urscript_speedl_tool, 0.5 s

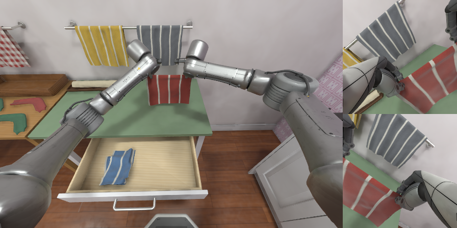R 91 394 693, 0 99 14, 0 -14 99, 0, tips 18 48 133, 25 63 136, 7 62 135, -12 58 132. L -121 396 693, 0 99 13, 0 13 -99, 0, tips 18 -48 132, 25 -62 135, 6 -62 134, -11 -58 131. Base. Head 0 46. Camera 1428, 0 72 69, 100 0 0

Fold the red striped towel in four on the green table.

speedl(in_tool([0.000, 0.001, 0.000, 0.00, 0.00, 0.00]), a=5) # right
rq_move(255) # right
set_thumb([0.000, 0.000, 0.000]) # right
set_index([0.000, 0.000, 0.000]) # right
set_middle([0.000, 0.000, 0.000]) # right
set_ring([0.000, 0.000, 0.000]) # right
speedl(in_tool([0.000, -0.001, 0.000, 0.00, 0.00, 0.00]), a=5) # left
rq_move(255) # left
set_thumb([0.000, 0.000, 0.000]) # left
set_index([0.000, 0.000, 0.000]) # left
set_middle([0.000, 0.000, 0.000]) # left
set_ring([0.000, 0.000, 0.000]) # left
set_base([0.000, 0.000, 0.000])
set_head([0.00, 0.00])
